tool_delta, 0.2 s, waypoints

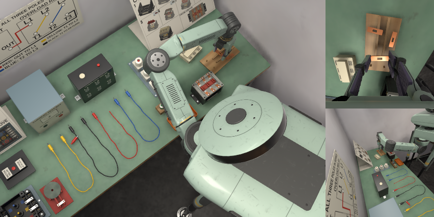R 306 1553 851, 0 100 0, 77 0 -64, 45. Base. Camera 1623, 2 94 34, 100 -2 0

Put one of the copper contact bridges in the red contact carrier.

R442518441500500502494 B499500500
